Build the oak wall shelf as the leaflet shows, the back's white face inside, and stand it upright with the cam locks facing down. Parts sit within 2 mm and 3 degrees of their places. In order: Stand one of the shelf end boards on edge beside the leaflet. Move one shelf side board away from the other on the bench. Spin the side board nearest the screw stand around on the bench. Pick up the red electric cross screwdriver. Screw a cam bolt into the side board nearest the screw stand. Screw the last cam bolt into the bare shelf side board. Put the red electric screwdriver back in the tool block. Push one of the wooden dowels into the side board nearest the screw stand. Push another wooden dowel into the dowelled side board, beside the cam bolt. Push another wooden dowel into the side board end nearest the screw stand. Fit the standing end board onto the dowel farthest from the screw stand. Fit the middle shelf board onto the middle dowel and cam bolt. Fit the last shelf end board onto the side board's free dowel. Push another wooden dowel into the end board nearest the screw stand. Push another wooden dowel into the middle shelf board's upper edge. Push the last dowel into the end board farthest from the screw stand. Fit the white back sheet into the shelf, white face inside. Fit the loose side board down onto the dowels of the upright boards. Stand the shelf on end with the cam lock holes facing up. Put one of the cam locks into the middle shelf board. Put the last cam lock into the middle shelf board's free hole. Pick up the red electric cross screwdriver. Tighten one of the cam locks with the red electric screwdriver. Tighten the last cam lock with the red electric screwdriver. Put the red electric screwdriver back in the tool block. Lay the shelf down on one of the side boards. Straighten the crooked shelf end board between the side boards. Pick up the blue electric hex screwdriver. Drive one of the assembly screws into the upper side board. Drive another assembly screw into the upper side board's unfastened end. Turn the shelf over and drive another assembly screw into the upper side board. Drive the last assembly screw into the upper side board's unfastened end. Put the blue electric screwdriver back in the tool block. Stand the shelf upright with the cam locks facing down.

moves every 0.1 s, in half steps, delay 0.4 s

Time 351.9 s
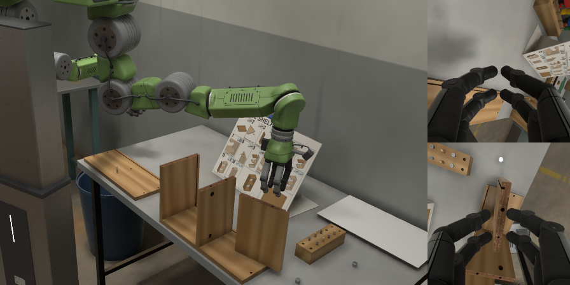C524 R549652534497600497456496410018t518483646i518517646m482517646r482483646e478594559 L430670716563574479571433477003t519510647i518491647m482491646r482510647e363608659

R497488514497466505500
R498494516496466507500
R498498516496468507500
R497502514497472505500i500501500
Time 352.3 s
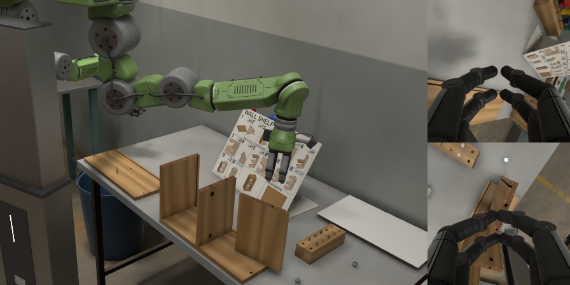C524 R550646537494600493474492404000t518491644i518506643m482507643r482493643e479591560 L430670716563574479571433477003t519510647i518490647m482491646r482510647e363608659

R496504509499480504500
hold
R498498500500498500500
hold
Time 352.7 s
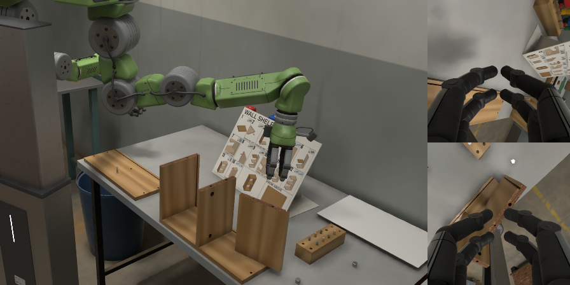C524 R550645540492599489499489401014t518485647i518515647m482515647r482485646e480591563 L430670716563574479571433477003t519510647i518491647m482491646r482510647e363608659

hold
B501497500
B504489500
B509477500
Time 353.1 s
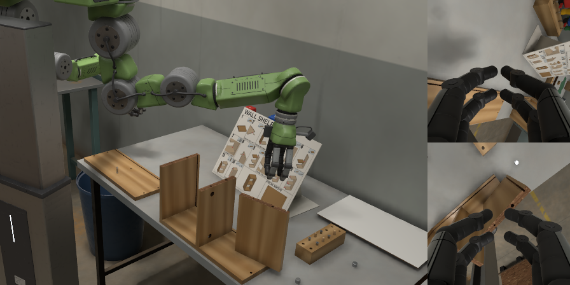C524 R550645541491599487508488401015t518485647i518516647m482515647r482485646e480592563 L430670716563574479571433477003t519510647i518491647m482491646r482510647e363608659

B514465500
B517456500
B520451500
B521449499
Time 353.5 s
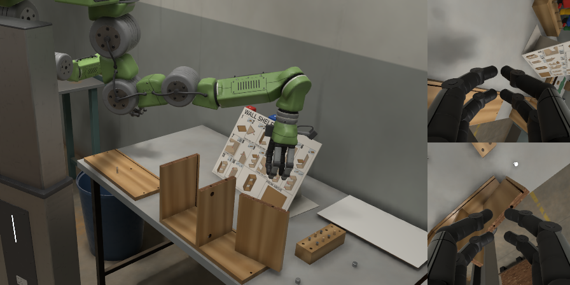C524 R552644541491599487508488401015t518485647i518516647m482515647r482485646e482592563 L432670716564574479570433477003t519510647i518490647m482491646r482510647e364608659

R496498499 B520450499
B517455500
B514463500
B510473500
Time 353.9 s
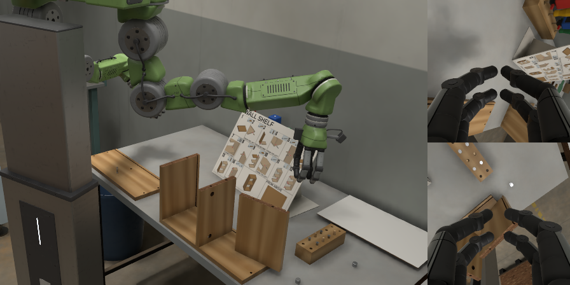C524 R574646539491599487508488401015t518485647i518516647m482515647r482485646e501592561 L454670714563575479571433477003t519510647i518490647m482491646r482510647e383608657

B506485500
hold
hold
hold
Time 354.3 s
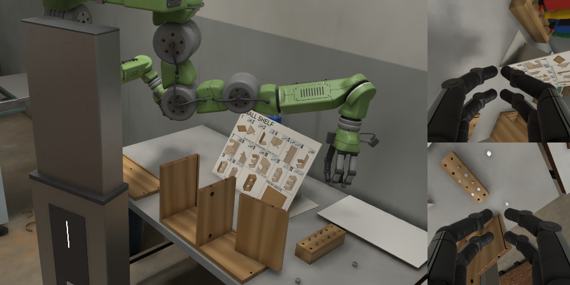C524 R593646536490599487508488401015t518485647i518516647m482515647r482485646e521592558 L474670711563575479571433476003t519510647i518490647m482491646r482510647e404608654

hold
hold
hold
hold
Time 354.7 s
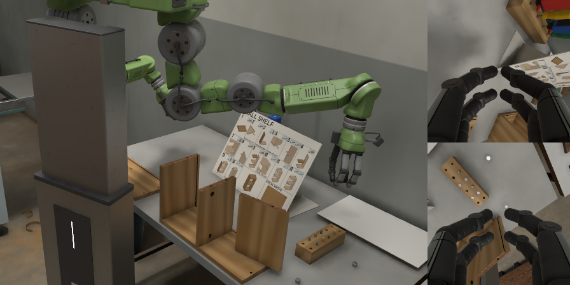C524 R595645536491599487508488401015t518485647i518516647m482515647r482485646e525592558 L475670711563574479571433477003t519510647i518490647m482491646r482510647e408608654

hold
hold
hold
R495502505500488502500
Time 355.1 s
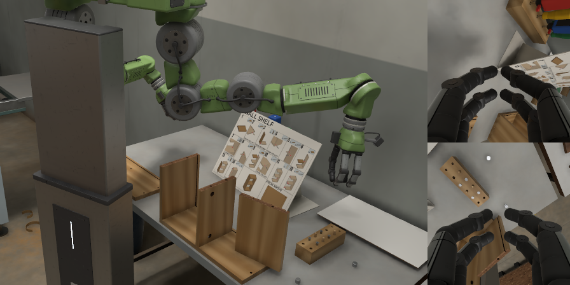C524 R595646536491599487508488401015t518485647i518516647m482515647r482485646e525592558 L476670711563574479571433477003t519510647i518490647m482491646r482510647e408608654

R498510510499476504500e503518507 Le502498502
R499516512497470505500
R499516514497468505500
R495514513497470505500
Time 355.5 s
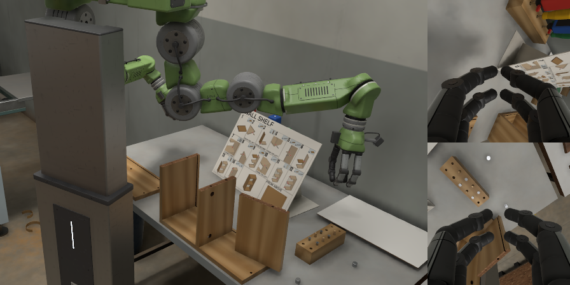C524 R595645536491599487509488401015t518485647i518516647m482515647r482485646e525592558 L475670711563574479571433477003t519510647i518490647m482491646r482510647e408608654

R493512513497474505500
R493514513497472505500
R494518515496466507500
R494524517496464507500
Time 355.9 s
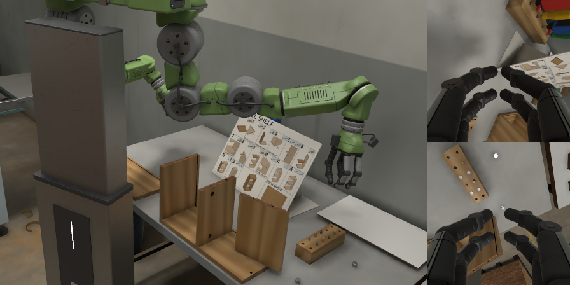C524 R595649539490598483531487406015t518485647i518516647m482515647r482485646e525596560 L476670711563574479571433477003t519510647i518490647m482491646r482510647e408608654

R496522516496464507500
R495520513496468507500
R493520511497474505500
R493524513497474505500
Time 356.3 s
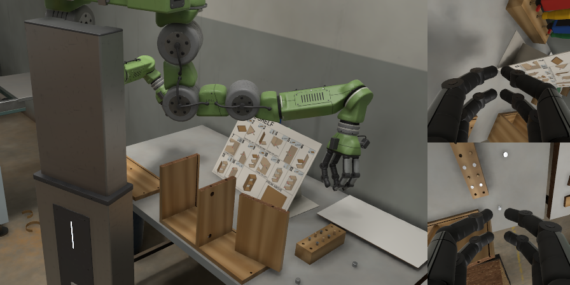C524 R594653542490597478553486416015t518485647i518516647m482515647r482485646e524599562 L475670711563574479571433477003t519510647i518490647m482491646r482510647e408608654

R495526513498472508500
R493526511498474508500
R493526511497478505500
R493532511497476505500
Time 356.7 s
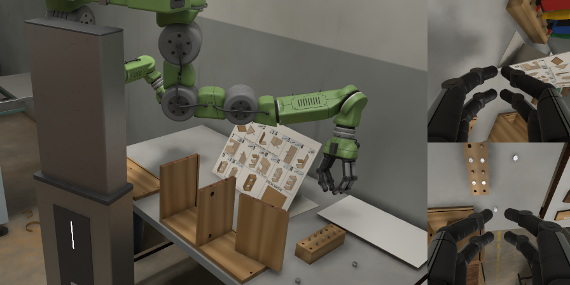C524 R594658545490596473571487431015t518485647i518516647m482515647r482485646e523604564 L476670711563574479571433477003t519510647i518490647m482491646r482510647e408608654

R493538511497472505500
R493550515496468507500
R491558514494468507500
R493552513497474505500
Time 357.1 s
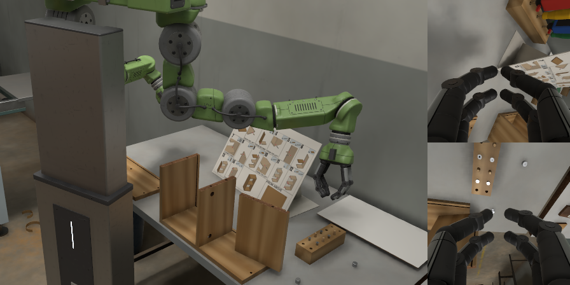C524 R593664547491595469583490445015t518485647i518516647m482515647r482485646e522608566 L476670711563574479571433477003t519510647i518490647m482491646r482510647e408608654

R493546511497478505500
R494552509497478505500
R489568512494474507500
R487574513494472507500
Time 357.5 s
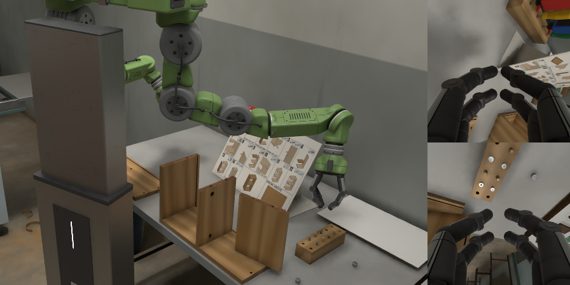C524 R592675550493593464594494466015t518485647i518516647m482515647r482485646e519614568 L476670711563574479571433477003t519510647i518490647m482491646r482510647e408608654

R485568513497474505500
R488542509497484503500
hold
hold
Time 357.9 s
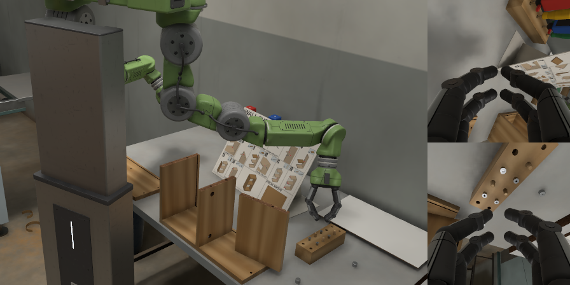C524 R591688553495591460599498483015t518485647i518516647m482515647r482485646e518619570 L476670711563574479571433477003t519510647i518490647m482491646r482510647e408608654

hold
hold
hold
R500498498
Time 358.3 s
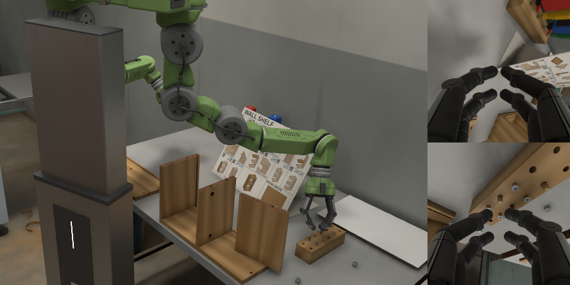C524 R589696554497590458600500493015t518485647i518516647m482515647r482485646e516622571 L476670711563574479571433477003t519510647i518490647m482491646r482510647e408608654

hold
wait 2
R498510500e506488501 Le501488504
R500524498500500498500e508490500
R500528498e508502500 Le502494502
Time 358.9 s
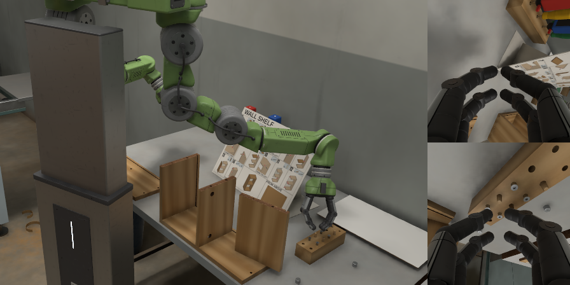C524 R590696554497591458600500493015t518485647i518516647m482515647r482485646e517622571 L476670711563574479571433477003t519510647i518490647m482491646r482510647e408608654

R498528500
R500520500
R498514500
hold
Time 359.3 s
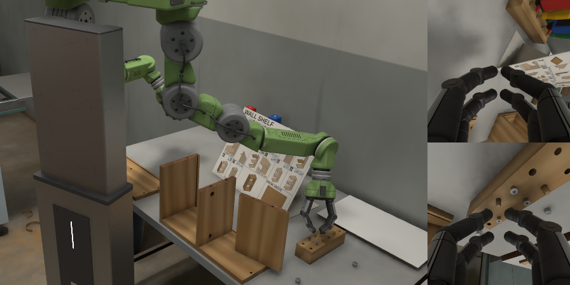C524 R590699554497591458600500493015t518485647i518516647m482515647r482485646e518621571 L476670711563574479571433477003t519510647i518490647m482491646r482510647e408606654

hold
hold
Rt501499500
Rt501501500m500499500
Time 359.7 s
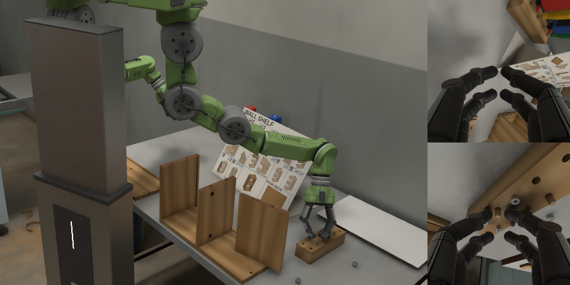C524 R590703554497591458600500493015t518485647i518515647m482515647r482485646e519622571 L476670711563574479571433477003t519510647i518490647m482491646r482510647e408606654

Ri500498500r500501500
R498500500t500503499i500496499m500496499r500504499
R498500500t500504498i500494498m500494498r500505498
Rr500505498
Rr500503499
hold
Rt500501500
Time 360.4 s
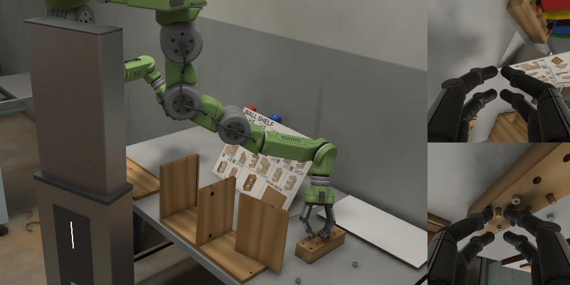C524 R590703554497591458600500493011t518486646i518513646m482513646r482487646e519622571 L475670711563574479571433477003t519510647i518490647m482491646r482510647e408607654

hold
hold
hold
hold
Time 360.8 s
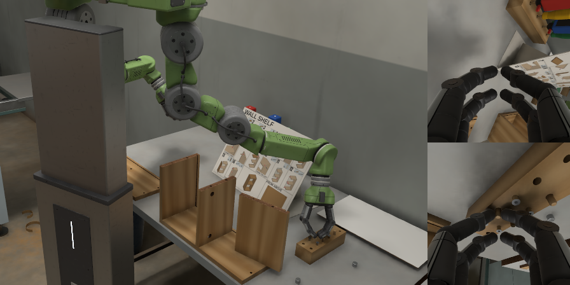C524 R590703554497591458600500493006t518488645i518511645m482509645r482491645e519622571 L476670711563574479571433477003t519510647i518490647m482491646r482510647e408607654

Rt500502500
hold
Ri500498500m500499500
Rr500501500
Ri500497499m500499500
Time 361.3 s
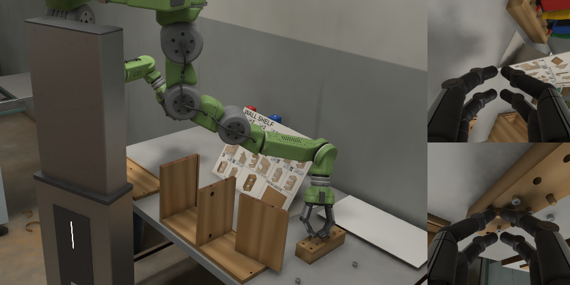C524 R590703554497591458600500493006t518489645i518511645m482509645r482491645e519622571 L476670711563574479571433477003t519510647i518490647m482491646r482510647e408607654

Rm500499500
Rt500502499r500501500
hold
hold
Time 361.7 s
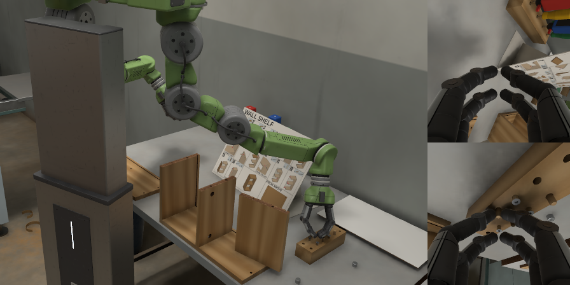C524 R590703554497591458600500493006t518489646i518511646m482508645r482491645e519622571 L476670711563574479571433477003t519510647i518490647m482491646r482510647e408606654

hold
hold
hold
hold
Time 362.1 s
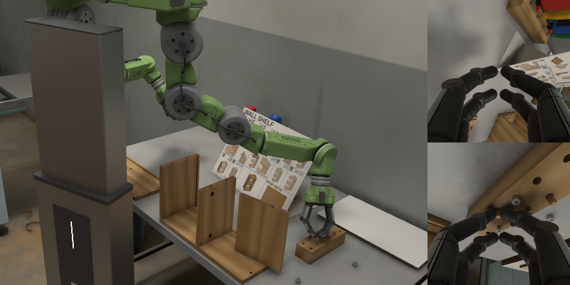C524 R590703554497591458600500493005t518489646i518510645m482508645r482492645e519622571 L476670711563574479571433477003t519510647i518490647m482491646r482510647e408607654

hold
R498486500
R498474500
R496468499
R495468497
R492450492500498500500
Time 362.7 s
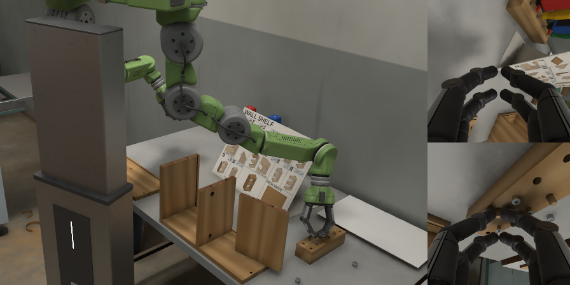C524 R590703554497591458600500493005t518489646i518510645m482508645r482492645e519622571 L476670711563574479571433477003t519510647i518490647m482491646r482510647e408607654

R485436486500496500500
R480440481498496498500
R476450478498494498500
R469448474498492500500
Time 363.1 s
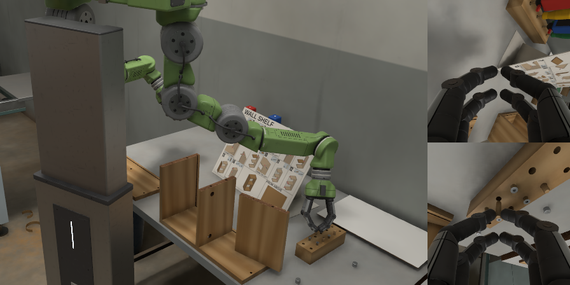C524 R590696554498591458600500493005t518489646i518510645m482508645r482492645e517621571 L476670711563574479571433477003t519510647i518490647m482491646r482510647e408606654

R462442471498490500500
R453432465498486500500
R442422458498482500500
R436422455498480500500
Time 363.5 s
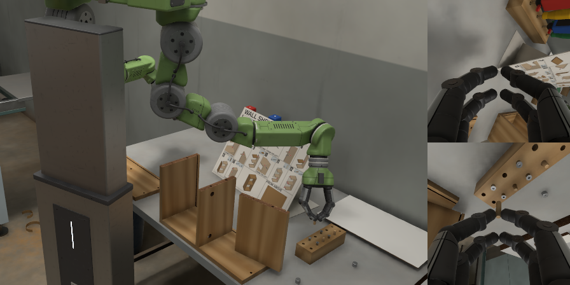C524 R586684550501591458600498498005t518489646i518510645m482508645r482492645e510620569 L476670711563574479571433477003t519510647i518490647m482491646r482510647e408607654

R436430457498480500500
R448448466500484502500
R461464475500488502500
R459468474500488502500
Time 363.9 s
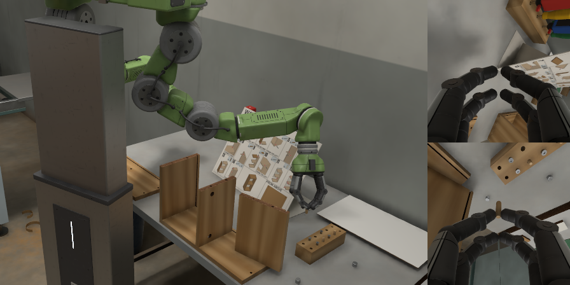C524 R576669542507590457599497509005t518489646i518510645m482508645r482492645e496618567 L476670711563574479571433477003t519510647i518490647m482491646r482510647e408606654

R451466470500484502500
R453472473499484504500
R456482476499486504500
R452490477499484504500
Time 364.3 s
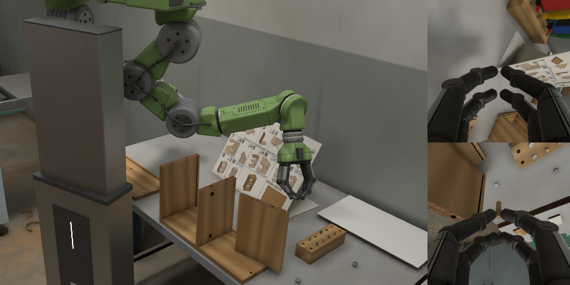C524 R565658535512590459598496521005t518489646i518510645m482508645r482492645e483617566 L475670711563574479571433477003t519510647i518490647m482491646r482510647e408606654

R452496479501482504500
R468498487502486502500
hold
hold
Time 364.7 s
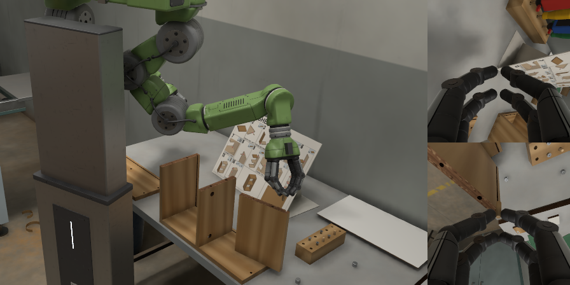C524 R556653530516590460594498533005t518489646i518510645m482508645r482492645e474615568 L475670711563574479571433477003t519510647i518490647m482491646r482510647e408606654

hold
hold
R498500498
R499502496
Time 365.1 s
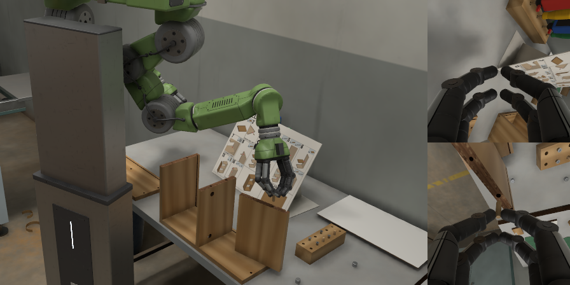C524 R550653528518591462591499541005t518489646i518510645m482508645r482492645e467615570 L475670711563574479571433477003t519510647i518490647m482491646r482510647e408606654

hold
hold
hold
R498504500500500502500
R498508500e505508497
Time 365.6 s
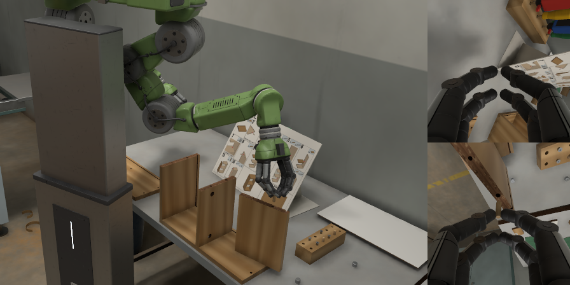C524 R550653528517591462592499540005t518489646i518510645m482508645r482492645e467615570 L475670711563574479571433477003t519510647i518490647m482491646r482510647e408606654

R500508500498500502500
R500508500497500503500
R500510500
R498510500500502502500
R498510500500502502500
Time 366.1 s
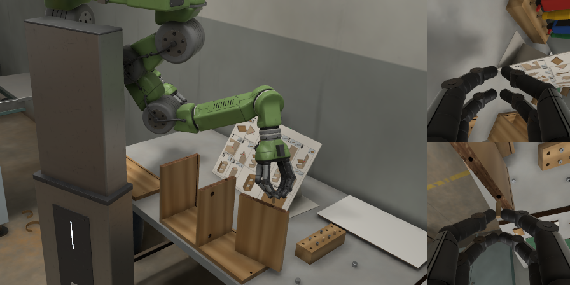C524 R550654528516591462592501540005t518489646i518510645m482508645r482492645e468616570 L475670711563574479571433477003t519510647i518490647m482491646r482510647e408607654

R498508498
R498508498
R498506498
R498504500
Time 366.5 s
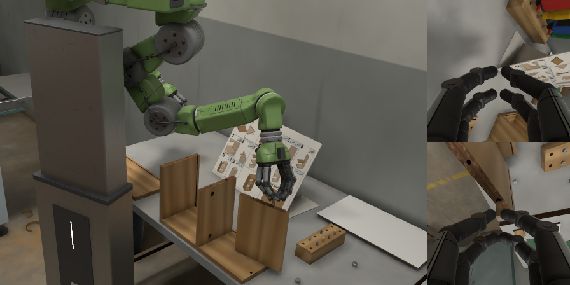C524 R550656528514591460592503540005t518489646i518510645m482508645r482492645e468617569 L475670711563574479571433477003t519510647i518490647m482491646r482510647e408607654

hold
hold
hold
R498498498t500501500i500499500
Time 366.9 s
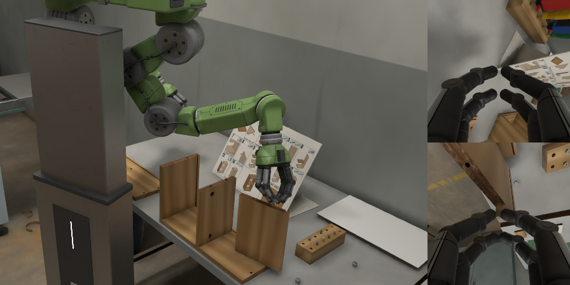C524 R550658528514591460592503539005t518490645i518510645m482508645r482492645e468617569 L475670711563574479571433477003t519510647i518490647m482491646r482510647e408607654

R498496498t500501500i500499500
Rt500499500i500501500m500501500r500499500e502506498
R500498498500498500500t500498500i500502500m500502500r500498500
R500498498503494503500t500497500i500502500m500503500r500497500
R498498500507492504500t500497500i500503500m500504500r500496500
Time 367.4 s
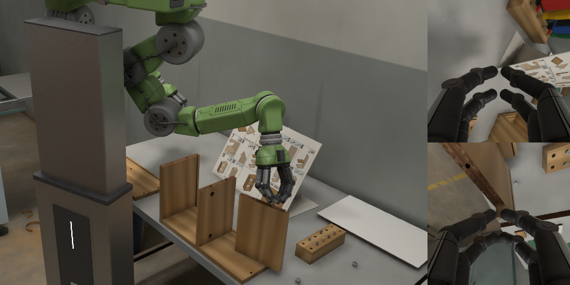C524 R550658528514591460592504539006t518489646i518511646m482508645r482492645e468617569 L475670711563574479571433477003t519510647i518490647m482491646r482510647e408607654

R496502499507490504500t500491500i500509500m500512501r500489501
R496502499507488506500t500489501i500511501m500514502r500487502
R498500500509488506500
R498500500509488506500i500505501r500494501
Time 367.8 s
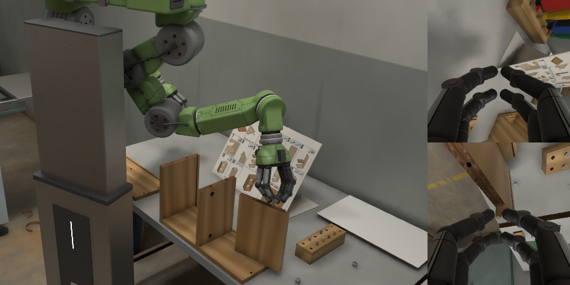C524 R550658528514591462591504542010t518487646i518513646m482510645r482490645e469618569 L475670711563574479571433477003t519510647i518490647m482491646r482510647e408607654

R498502500509488506500i500503500m500503500r500497500
R498502500509490504500t500499500r500498500
R498500500509490504500
R498500500509488506500
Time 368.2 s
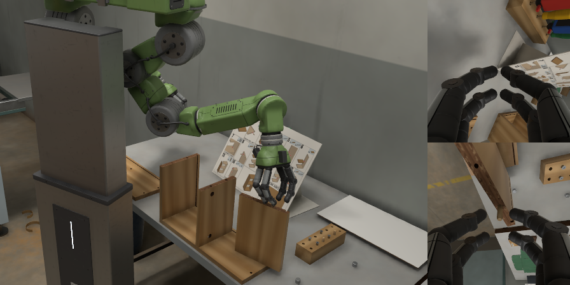C524 R550658529513594469587505550031t518476647i518523646m482523647r482478646e470618569 L475670711563574479571433477003t519510647i518490647m482491646r482510647e408607654

R498500500509488506500
R498502500509488506500
R498502500507488506500
R498500500507488504500
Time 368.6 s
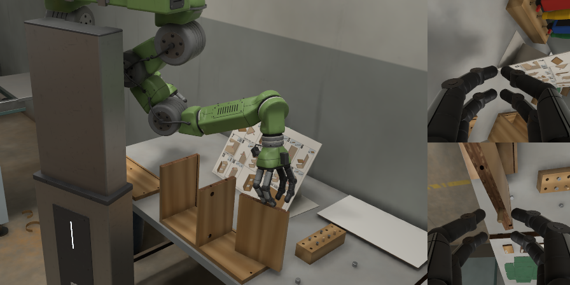C524 R550658529512596476582505557034t518475647i518525646m482525647r482475646e472617569 L475670711563574479571433477003t519510647i518490647m482491646r482510647e408607654

R496500499509490504500
R496502499509490506500
R498502500509488506500
R500500500509488506500
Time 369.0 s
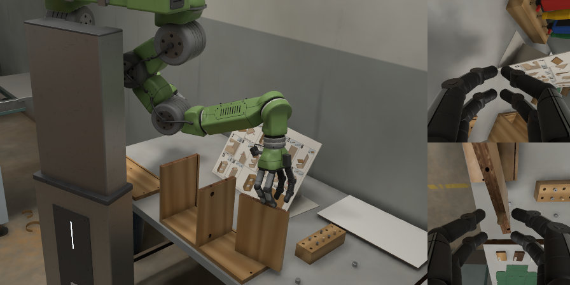C524 R550659530509598482576505565034t518475647i518525646m482525647r482475646e475616569 L475670711563574479571433477003t519510647i518490647m482491646r482510647e408607654

R498500500509488506500
R498502502509490506500
R498502500507490504500
R498502500507488504500
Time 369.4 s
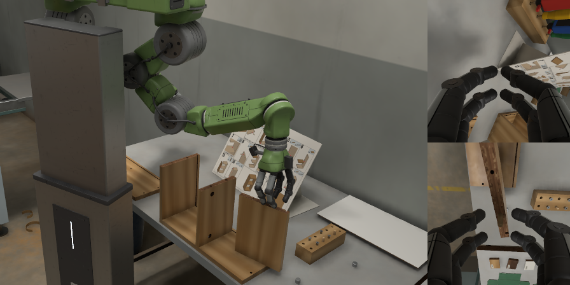C524 R549659530506599490570503571034t518475647i518525646m482525647r482475646e477615568 L475670711563574479571433477003t519510647i518490647m482491646r482510647e408607654

R498506500507490506500
R498516500507492506500
R498536500
R498558500502498500500
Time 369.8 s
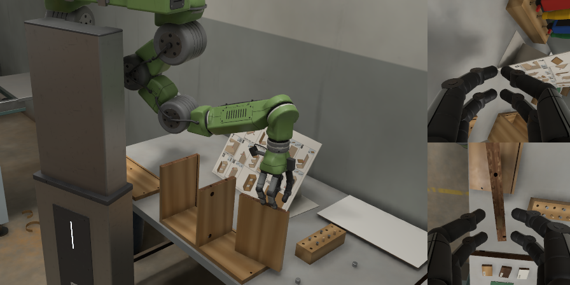C524 R549660530503600496564501577034t518475647i518525646m482525647r482475646e480614567 L476670711563574479571433477003t519510647i518490647m482491646r482510647e408607654

R498568500
R498568498
R498562498
R496556499
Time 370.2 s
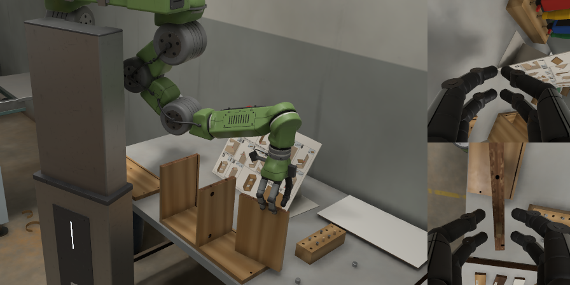C524 R549666531500600500560500580034t518475647i518525646m482525647r482475646e482614566 L475670711563574479571433477003t519510647i518490647m482491646r482510647e408607654

R498542500
R498528498
R496524499
R496528501
